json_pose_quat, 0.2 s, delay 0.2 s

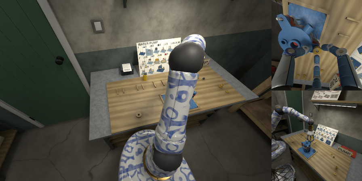R 444 -311 169, 0 -1 -100, 96 -28 1, 30, tips 0 -23 146, 21 12 147, -20 12 146. Base. Camera 14 132 704, 62 -17 -77, -26 -97 0
{"arm": {"position": [0.444, -0.311, 0.169], "rotation": [0.005, 0.800, 0.600, -0.001], "gripper": 0.030, "thumb": [0.000, -0.023, 0.146], "index": [0.021, 0.012, 0.147], "middle": [-0.020, 0.012, 0.146]}, "base": [0.000, 0.000, 0.000]}

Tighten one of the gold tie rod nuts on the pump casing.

{"arm": {"position": [0.445, -0.312, 0.169], "rotation": [0.003, 0.459, 0.888, -0.003], "middle": [-0.019, 0.011, 0.146]}}
